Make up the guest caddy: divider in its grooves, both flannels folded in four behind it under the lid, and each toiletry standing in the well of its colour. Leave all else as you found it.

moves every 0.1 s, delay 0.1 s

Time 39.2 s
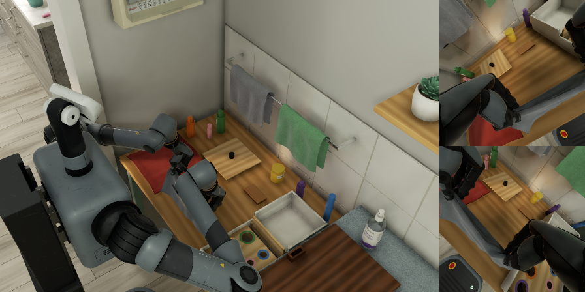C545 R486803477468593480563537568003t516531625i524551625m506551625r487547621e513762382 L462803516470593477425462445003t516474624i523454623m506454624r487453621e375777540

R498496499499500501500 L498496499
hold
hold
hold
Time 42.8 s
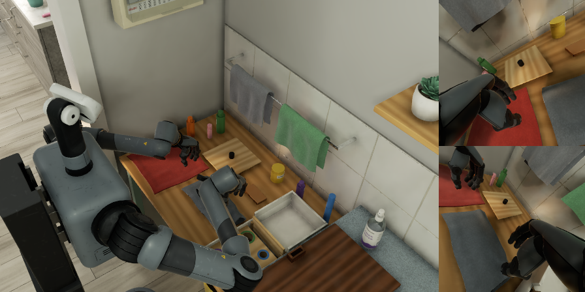C545 R508816500494600496538506592044t517517624i526577625m506577625r485577621e514762389 L468823550497600491440491420030t517476624i526430625m506429625r485430621e365777538

R491493508501481499500e507487505 L462489532500485500500
R490497508501482499500e506488506 L462488533500486500500e472483498
R491501507502482500500 L463487533500486500500e473483497
R490505506502481500500 L466487530500487500500e477486495
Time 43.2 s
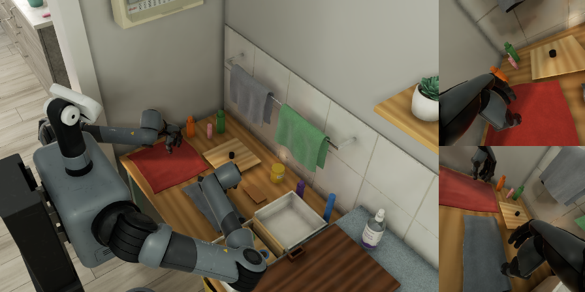C545 R504814503496600496511504599044t517517624i526577625m506577625r485577621e516757391 L451818564500599490459491409030t517476624i526430625m506429625r485430621e352771536

R490507505501481500500 L469488527500489500500e481489494
R490511505501482500500 L476491521500492500500e486492495
R490513505502482500500 L484494514500494500500e492495497
R490514505502481500500 L492497507
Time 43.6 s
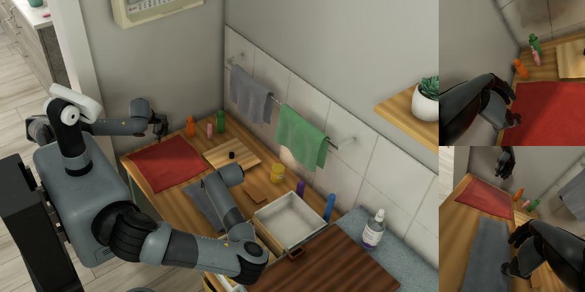C545 R500818505497600498483502599044t517517624i526577625m506577625r485577621e518754394 L439813574503599489473491404030t517476624i526430625m506429625r485430621e343766533

R490513505502481499500
R490514505501482499500
R490513505501483500500
R492510504501486500500
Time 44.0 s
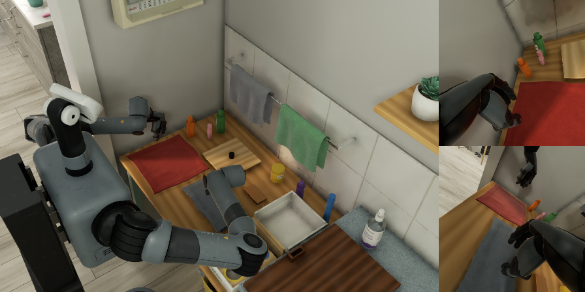C545 R495824508499600499456500590044t517517624i526577625m506577625r485577621e518754400 L438813575503599490475491404030t517476624i526430625m506429625r485430621e342765533

R494507502501490499500
R497504501
R499502500500498500500
hold
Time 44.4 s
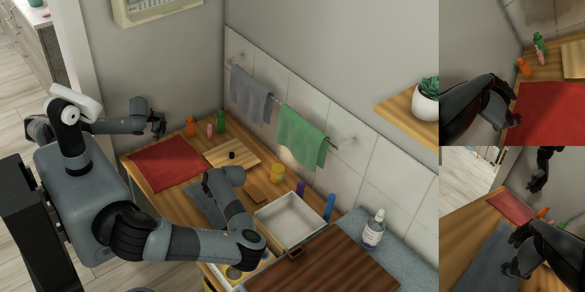C545 R493827509499600501445499584044t517517624i526577625m506577625r485577621e517755404 L438813575503599490475491404030t517476624i526430625m506429625r485430621e342765533

hold
R501507501
R501515502500499500500
R500519502500498500500
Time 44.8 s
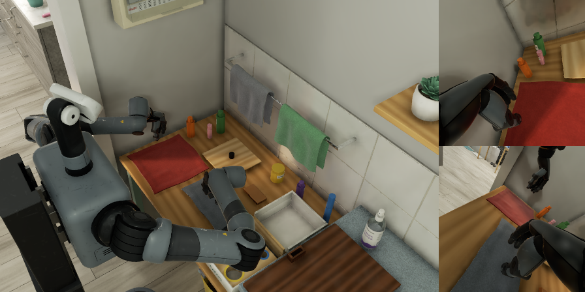C545 R493829509499600500445499583044t517517624i526577625m506577625r485577621e517755404 L438813575503599490475491404030t517476624i526430625m506429625r485430621e342765533

R500518501
R500515500
R500512500
R500507500
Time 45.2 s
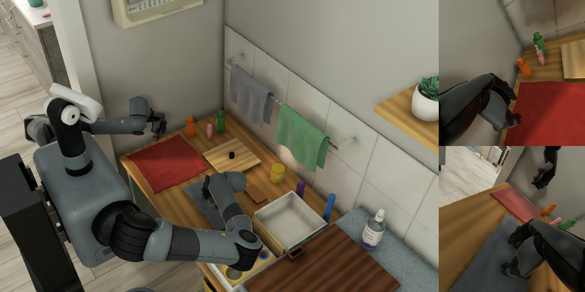C545 R493836509499600500444499583044t517517624i526577625m506577624r485577621e515759406 L438813575503599490475491404030t517476624i526430625m506429625r485430621e342765533

hold
Rt500506500i500495500m500495500r500495500
hold
Ri500495500r500495500
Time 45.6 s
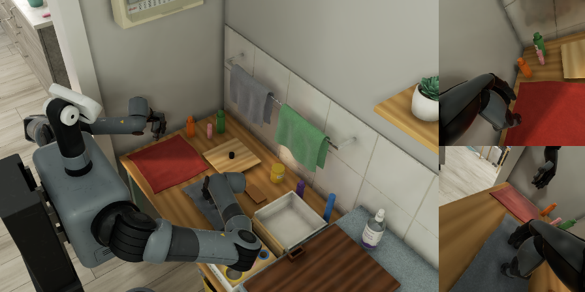C545 R493836510499600501444499583041t517517624i526574625m506575624r485575621e514759407 L438813575503599490475491404030t517476624i526430625m506429625r485430621e342765533

Rt500505500i500495500m500496500r500495500
Rt500505500i499495500m500496500r500495500
Rt500505500i499494500m500496501r500495500
Rt500506500i499494500m500496501r500494500
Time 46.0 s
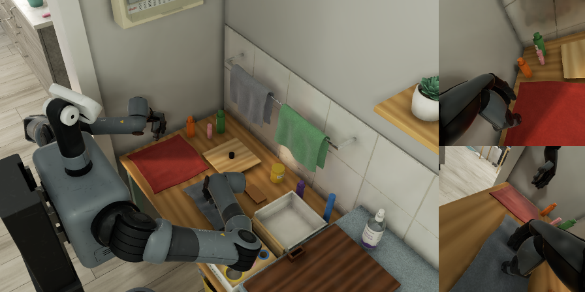C545 R493836510499600501444499583033t516520624i526570625m506570624r485569621e515759407 L438813575503599490475491404030t517476624i526430625m506429625r485430621e342765533

Rt500506500i499494500m500495500r500494500
Rt500507500i499493500m500494500r501494500
Rt501507500i499493500m500494500r501494500
Rt501507499i499492499m500495500r501494500
